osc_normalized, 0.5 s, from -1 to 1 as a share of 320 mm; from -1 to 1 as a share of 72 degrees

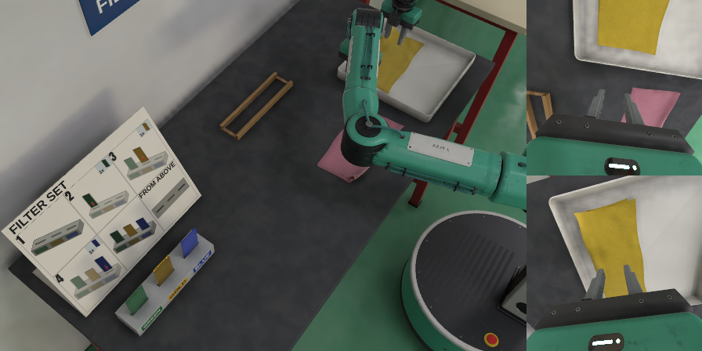R 638 -170 87, 1 -1 -100, -100 4 -1, 36. L 644 54 87, 1 0 -100, -100 4 -1, 35. Base. Camera 188 1120 1267, 33 -45 -83, -80 -59 0

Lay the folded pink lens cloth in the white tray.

[-0.206, 0.316, -0.015, 0.001, 0.001, -0.014, 0.35, -0.194, 0.315, -0.018, -0.002, -0.004, -0.020, 0.36, 0.000, 0.000, 0.000]
